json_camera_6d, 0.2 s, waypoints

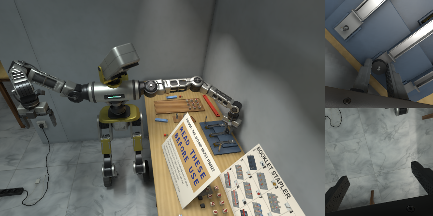R -587 81 962, -3 78 63, 99 -7 14, 110. L 449 159 1360, -4 78 62, -74 -44 50, 25. Base. Camera 1009, 4 -78 -63
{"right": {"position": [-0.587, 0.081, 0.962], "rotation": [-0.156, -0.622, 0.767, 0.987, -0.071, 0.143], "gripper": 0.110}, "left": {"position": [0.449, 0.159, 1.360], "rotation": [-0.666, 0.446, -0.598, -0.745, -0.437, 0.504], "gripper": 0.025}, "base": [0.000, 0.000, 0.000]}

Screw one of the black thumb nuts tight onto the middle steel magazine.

{"right": {"position": [-0.587, 0.080, 0.963], "rotation": [-0.156, -0.622, 0.767, 0.987, -0.071, 0.144], "gripper": 0.110}, "left": {"position": [0.449, 0.159, 1.361], "rotation": [-0.697, 0.428, -0.575, -0.716, -0.456, 0.529], "gripper": 0.019}, "base": [0.000, 0.000, 0.000]}
